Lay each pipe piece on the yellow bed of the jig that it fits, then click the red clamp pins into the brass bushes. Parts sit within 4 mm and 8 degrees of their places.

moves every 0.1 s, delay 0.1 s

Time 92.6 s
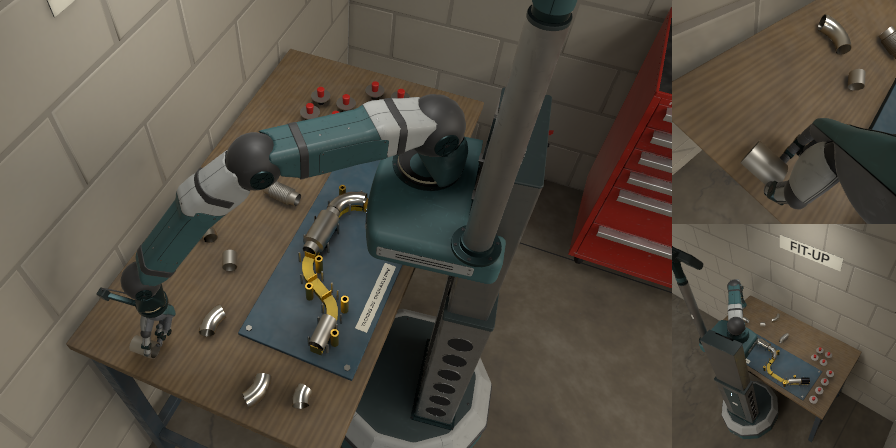C553 R400810402479580444528560575018t515523624i515568625m507544566e467690430

R517464511500485500500m500500497
R527474515500477500500
R536486520500468500500
R541495523500463500500
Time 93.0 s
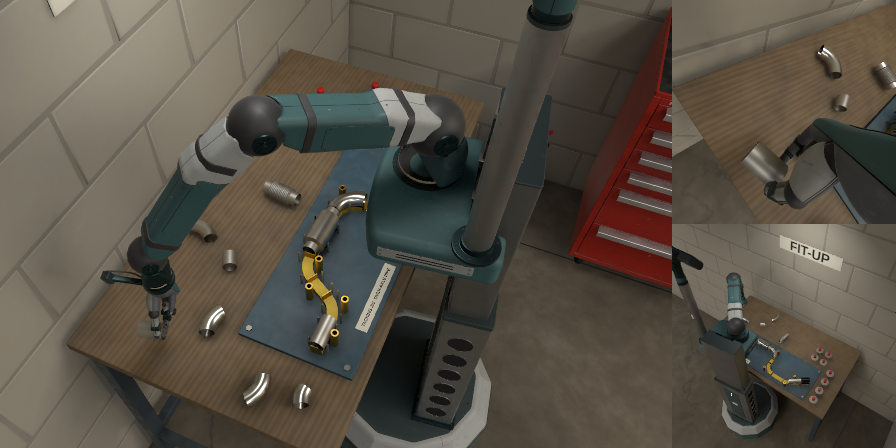C553 R411799408497580440503560580018t515523624i515568625m507544563e470672434

R544499525500460499500
R546500525500459499500
R547500524500458500500
R547500523500458500500
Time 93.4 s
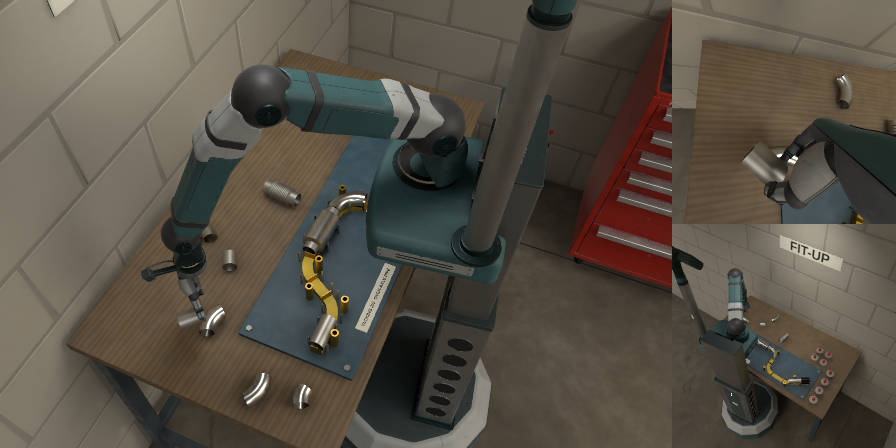C553 R428799417526580446465560572018t515523624i515568625m507544563e472665438

R546500523500458500500
R546500523500459499500
R546500522500459499500
R546499521500458500500
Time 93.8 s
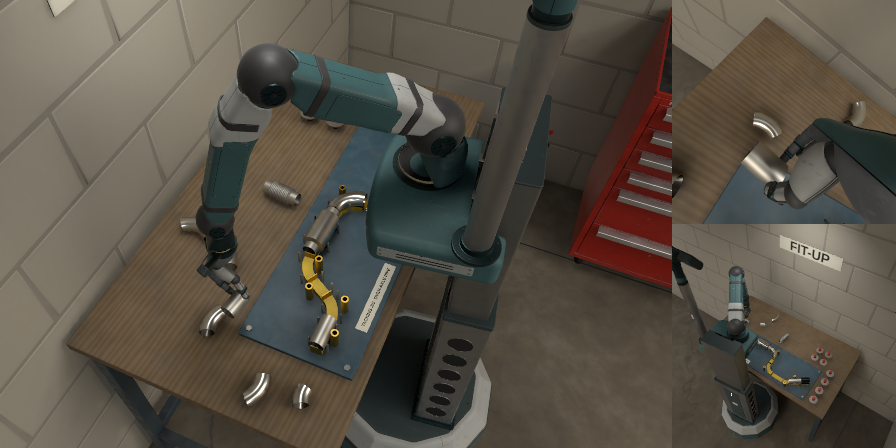C553 R449799428552580470431560540018t515523624i515568625m507544563e474658442

R547500520500458500500
R547500520500459500500
R546500520500460499500
R544500519500461499500
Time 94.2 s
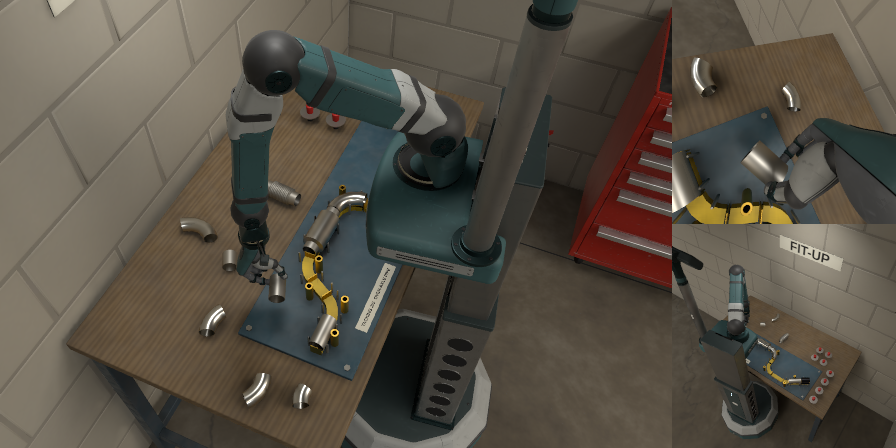C553 R468799437559580504420560494018t515523624i515568625m507544563e477654444

R539501517500465499500
R533502514500471500500
R524506510500479500500
R517510507500486499500
